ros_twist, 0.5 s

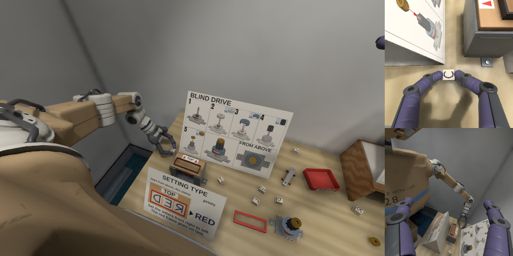R 342 -56 596, -47 87 -17, 85 50 19, 126, tips 0 -74 146, 0 74 147. L 385 401 24, 20 -58 -79, -95 -32 0, 19, tips 0 18 146, 0 -18 147. Base. Head 37 48. Camera 80 49 696, 53 40 -75, 60 -80 0

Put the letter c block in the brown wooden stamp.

right_twist: {linear: {x: 0.000, y: 0.000, z: 0.000}, angular: {x: 0.00, y: 0.00, z: 0.00}}
right_gripper: {position: 0.126}
right_thumb: {thumb_x: 0.000, thumb_y: 0.000, thumb_z: 0.000}
right_index: {index_x: 0.000, index_y: 0.000, index_z: 0.000}
left_twist: {linear: {x: -0.002, y: 0.000, z: 0.022}, angular: {x: -0.01, y: 0.02, z: 0.00}}
left_gripper: {position: 0.002}
left_thumb: {thumb_x: 0.000, thumb_y: -0.021, thumb_z: -0.009}
left_index: {index_x: 0.000, index_y: 0.032, index_z: -0.015}
cmd_vel: {linear: {x: 0.000, y: 0.000}, angular: {z: 0.000}}
head: {pan: 0.00, tilt: 0.00}
